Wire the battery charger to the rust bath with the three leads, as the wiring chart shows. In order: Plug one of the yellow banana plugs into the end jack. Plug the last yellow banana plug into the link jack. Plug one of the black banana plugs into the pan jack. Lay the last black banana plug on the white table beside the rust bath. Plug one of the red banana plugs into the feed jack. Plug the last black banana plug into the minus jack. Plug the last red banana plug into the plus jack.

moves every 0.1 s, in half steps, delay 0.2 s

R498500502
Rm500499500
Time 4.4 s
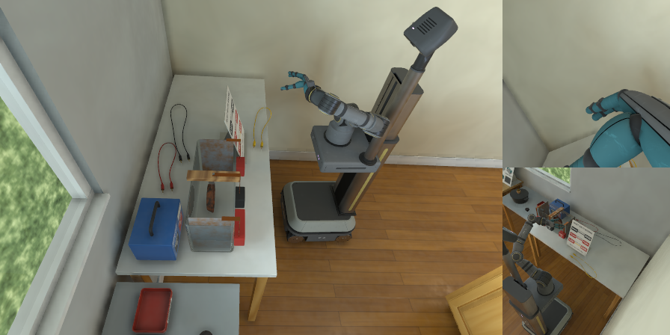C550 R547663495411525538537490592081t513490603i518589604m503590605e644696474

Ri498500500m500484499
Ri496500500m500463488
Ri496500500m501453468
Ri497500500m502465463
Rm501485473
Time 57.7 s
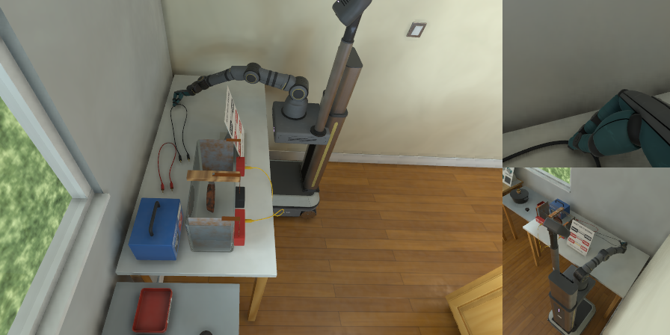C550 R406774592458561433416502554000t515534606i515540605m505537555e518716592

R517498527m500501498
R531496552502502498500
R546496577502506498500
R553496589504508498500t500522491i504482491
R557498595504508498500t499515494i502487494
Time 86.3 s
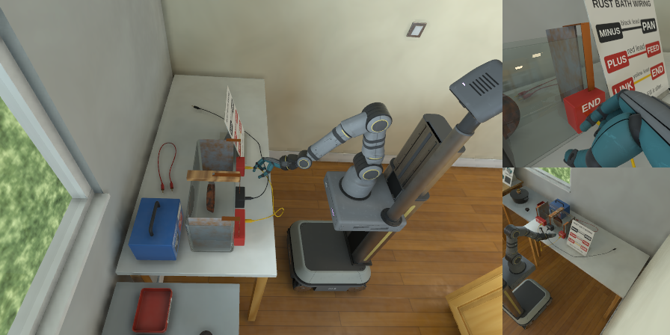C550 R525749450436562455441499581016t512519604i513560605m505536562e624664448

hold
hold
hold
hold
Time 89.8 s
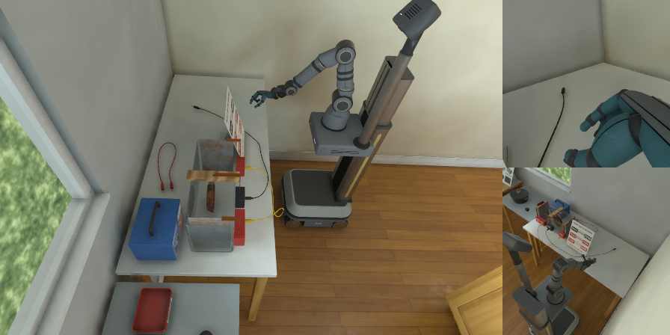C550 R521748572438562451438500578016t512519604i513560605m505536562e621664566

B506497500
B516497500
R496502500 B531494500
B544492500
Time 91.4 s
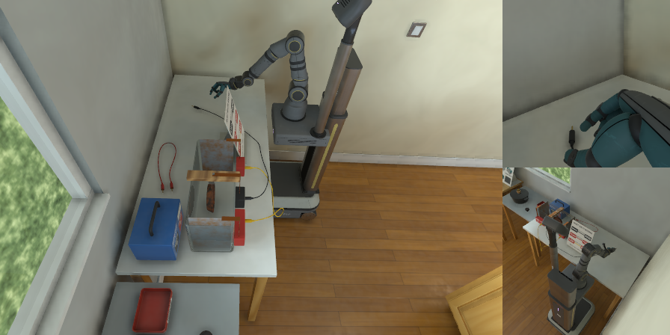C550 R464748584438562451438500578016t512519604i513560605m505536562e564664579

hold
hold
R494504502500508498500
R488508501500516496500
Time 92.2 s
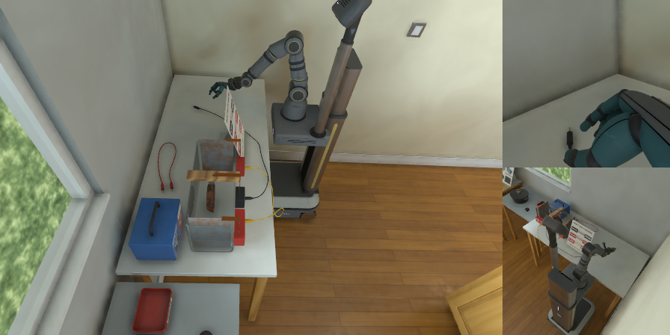C550 R462750585435563459448501585016t512519604i513560605m505536562e561665578

R466530502503548486500
R466530502503548486500
R466530500503550486500
R466530502503550486500
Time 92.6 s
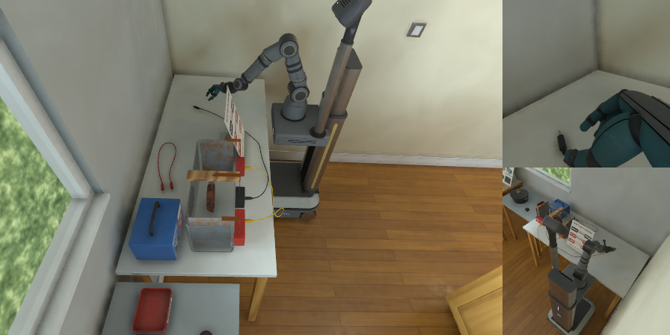C550 R456755586431568477471502596016t512519604i513560605m505536562e553668573

R464530502503550486500
R464530502501548488500
R466530502501546488500
R468528500501542490500
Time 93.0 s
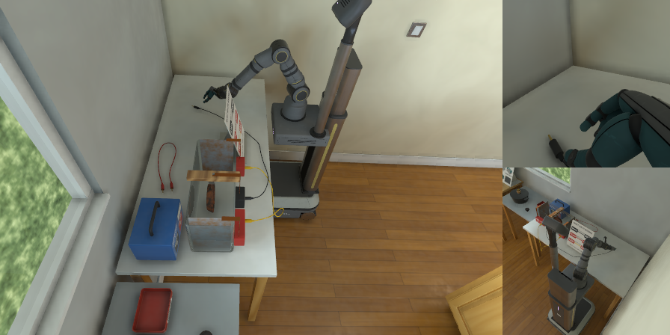C550 R450759586433574498499502600016t512519604i513560605m505536562e542675568

R474522502503536490500
R480516501502526494500
R490510501500516496500
R496504502
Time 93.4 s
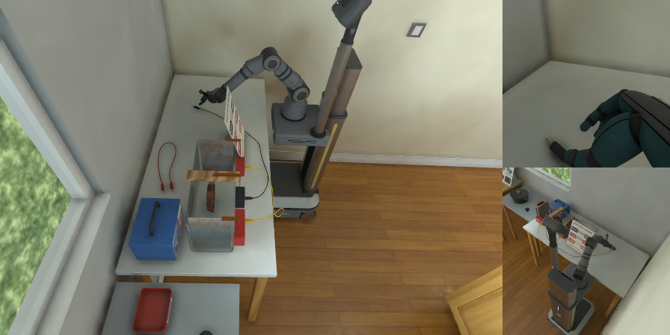C550 R446764587438577513520500598016t512519604i513560605m505536562e534683566

hold
hold
hold
hold
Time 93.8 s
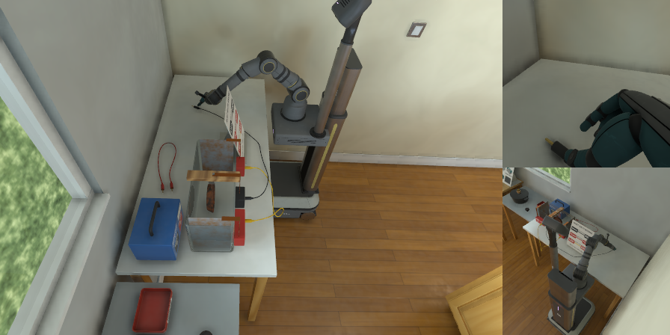C550 R445764587439578514523500597016t512519604i513560605m505536562e532684565

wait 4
R488512505t500503500i500498500
R477526509498498502500t501511498i501490498m500500498
R471540512t500504499i500497499m500501500
R475546510496498502500t500498500i499501500m500500501
R484542507i499504501m500500501
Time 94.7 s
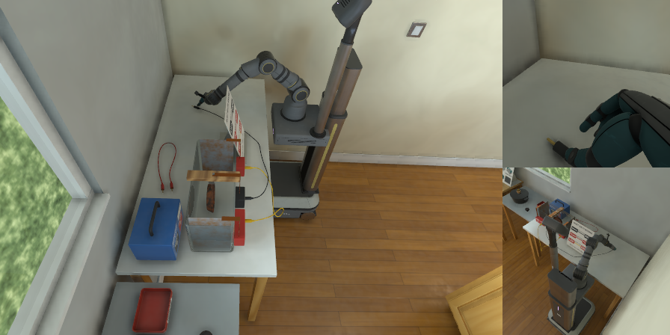C550 R443767588439578514523501597008t513525604i514554604m505536561e530687566

R492536503498500502500t500496501
R498524502
hold
hold
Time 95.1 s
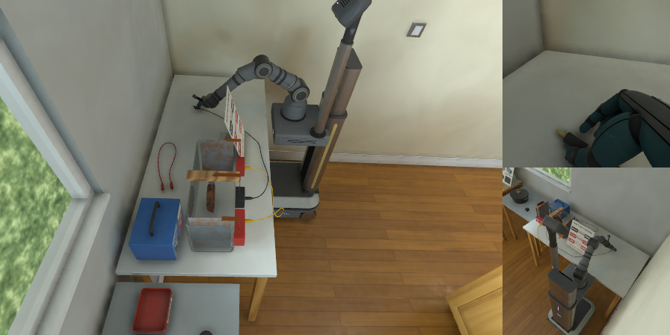C550 R440774589438577513523502597013t513521604i513557605m505537562e527691566

Rt500503500i500499500
Rt499505500i499497500
hold
Rt499505500i499497500
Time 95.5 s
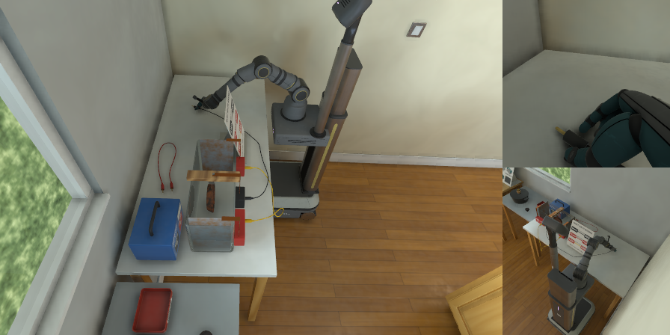C550 R440774589438577513523502597012t513522605i513557605m505537562e527691565

Rt500505500i500496500
Ri500496500
Rt500505500i500495500
Rt499505500i500494500
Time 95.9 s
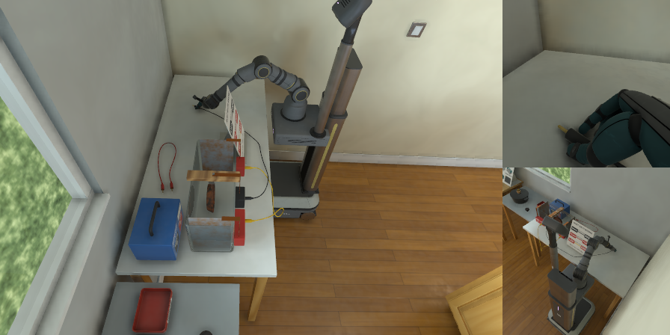C550 R440774589438577513523502597006t513528605i513555606m505537562e527691565

Rt499505500i500494500
Rt500505498i500492498
Rt501515494i502483493m500500498
Rt503523488i505474487m500500497
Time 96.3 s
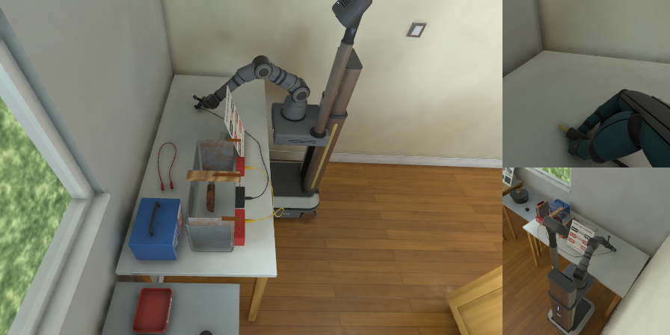C550 R441773589438577513523502597002t513530605i513554607m505537562e527691565

Rt503525488i505474487
R498504498i505474488m500500497
R498500498
Rm500500497
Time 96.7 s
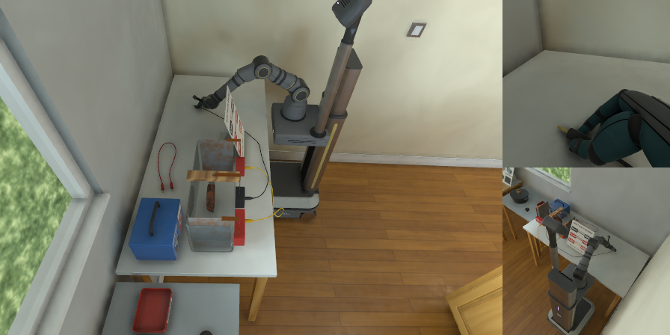C550 R440774589438577513523502597000t513531604i513552605m505537559e527691565

hold
hold
R500482500m500500498
R502464500500498500500
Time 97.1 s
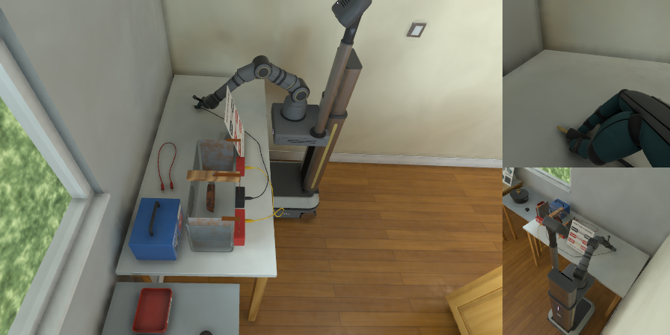C550 R440774589438577513523502597000t513532604i513552605m505537556e527691566

R510446505500492500500t502522490i504477490m500500498
R523442509500484502500t501515494i502485494m500500498
R544448509500472504500t501511496i502488496
R564452506502464506500m500501498
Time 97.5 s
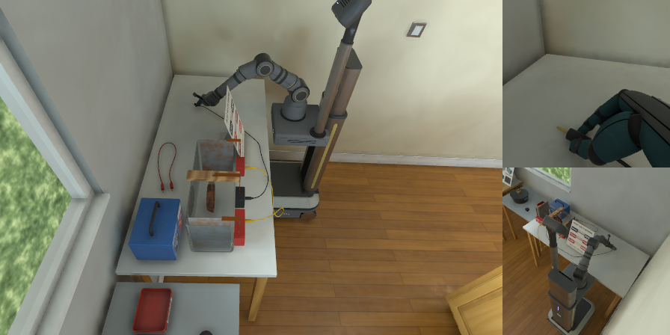C550 R441767589437577511519502598000t513531604i513552605m505537554e531686567

R580444497502460506500t502514495i503485495
R589432492502460506500t502517493i503482493
R585428491501460508500t503519492i503480492
R580434495501458508500t503522490i503478490
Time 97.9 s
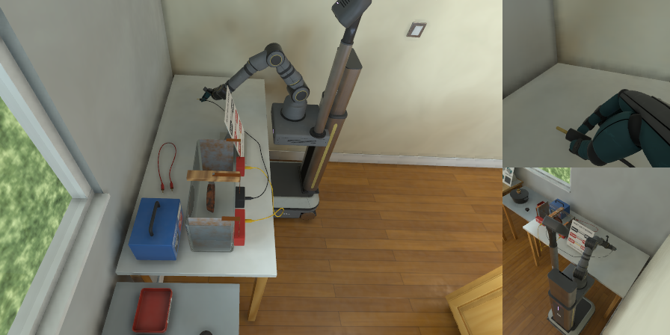C550 R453757588433575497498502600001t513531604i514552605m505538552e545673569

R576448501502460506500t504524489i501476488
R576460505500462504500t506524488i501475487
R568474506500470504500
R556482505500476502500t508525488i504475488
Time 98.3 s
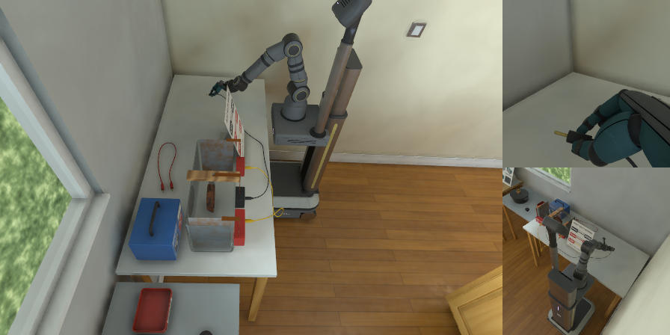C550 R466748588433572483475500597000t510532604i514551605m505538552e564664575

R534492504
R516496503500494500500t507523490i504478490
Rt504516493i502485494
Rt502512496i502489497
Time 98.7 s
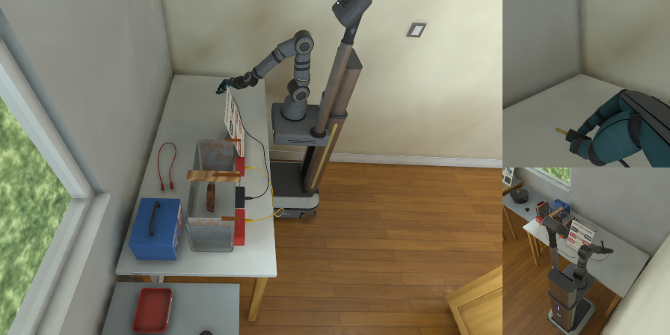C550 R473745588434571476465500594001t514531604i513551605m505538552e574663577

hold
Ri502488496
Rt501511496
hold
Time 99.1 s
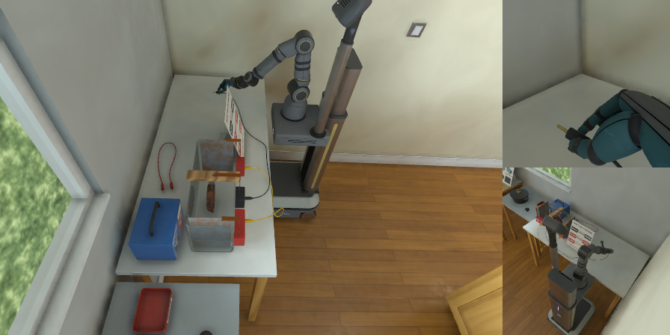C550 R473745588434571476465500594001t515531604i513552606m505538552e574663577

B493501500
B481502500
B465504499
B453505499
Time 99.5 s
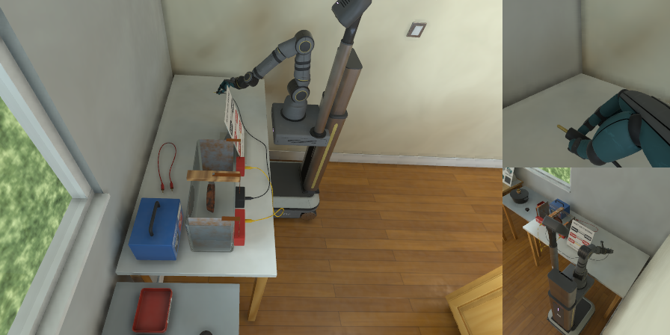C550 R475746588434571476465500594001t515531604i513552605m505538552e577663577

B443507499
B437507499
B433508498
B435508498
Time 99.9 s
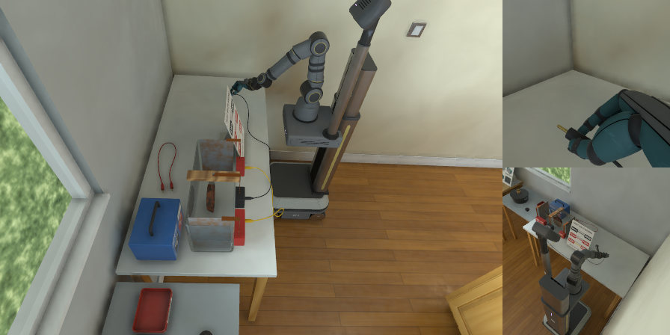C550 R501745585434571476466500594001t515531604i513552605m505538552e598663575

Rt500512496 B440507499
B448506499
B459504499
B473503499
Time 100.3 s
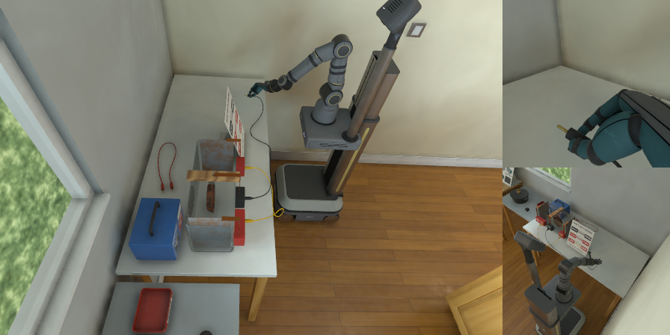C550 R522745583433571476466500594002t514531604i513552605m505538552e623663572

B488502500
B497504500
B501509500
B501516500
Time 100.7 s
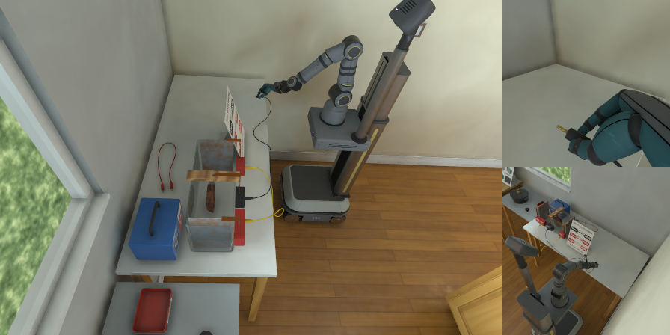C550 R529745583434571476466500594002t514531604i513552605m505538552e629663571

B500523500
B500530500
B500537500
B501544500
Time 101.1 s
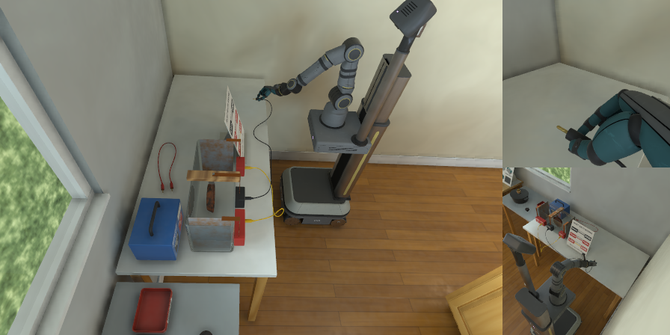C550 R529745573434571476466500594002t514531604i513552605m505538552e630663563

B501550500
B501555500
B500560500
B500564500
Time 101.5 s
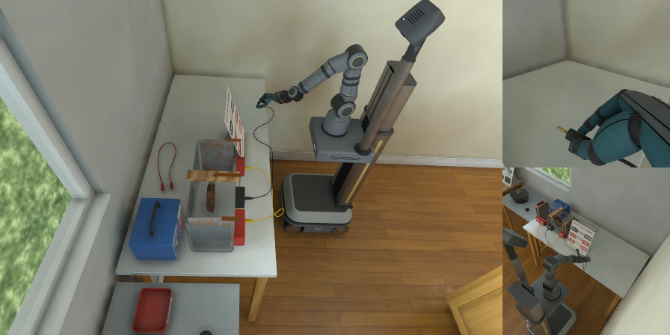C550 R529745552434571476466500594002t513531604i513552605m505538552e629663543

B500568500
B501572500
B501575499
B501577499
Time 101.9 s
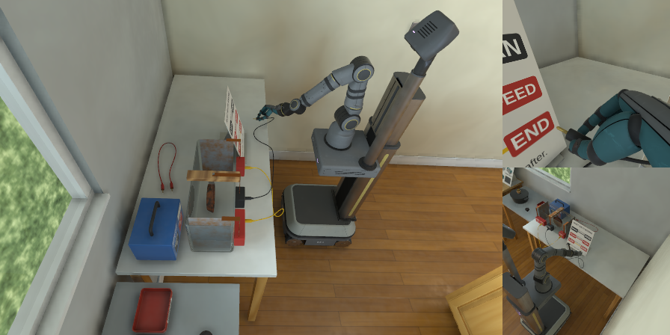C550 R528745524434571476466500594002t513531604i513552605m505538552e629663517

B500578500
B500579500
B501580500
B501579500
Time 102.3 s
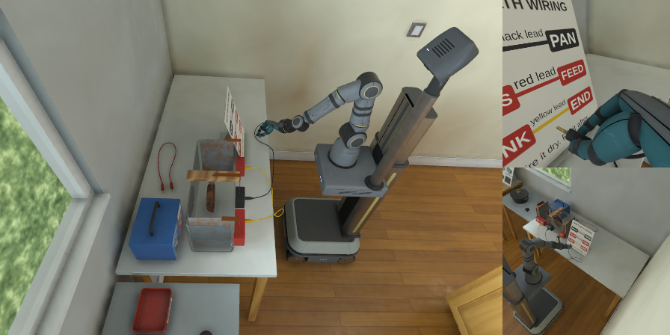C550 R528745497434571476466500594002t513531604i513552605m505538552e629663485

B501578500
B500576500
Rt500512496 B500574500
B500571500
